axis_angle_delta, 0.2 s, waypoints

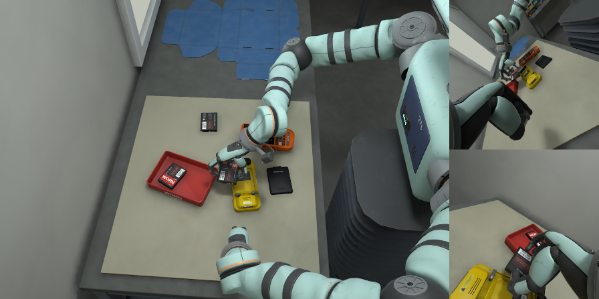R 521 41 78, 2 30 -95, 100 -4 1, 28, tips 16 13 93, 14 69 93, 5 37 53. L 478 261 118, 0 -4 -100, -17 98 -4, 0, tips 18 -37 68, 15 -40 104, 5 -37 62. Base. Camera 465 594 981, 7 -58 -81, -100 -7 -3

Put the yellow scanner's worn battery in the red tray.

right position: 3.4 0.0 0.0; rotation: -0.06 -0.06 -1.00 8.5; gripper: 1.3; thumb: -0.1 2.9 -1.6; index: 0.5 -3.0 -1.6; middle: 0.0 0.0 0.0
left position: 0.1 1.1 0.2; rotation: 0.99 0.14 0.10 2.5; thumb: 0.0 0.0 0.0; index: 0.0 -0.1 0.0; middle: 0.0 0.0 0.0
base: 0.0 0.0 0.0
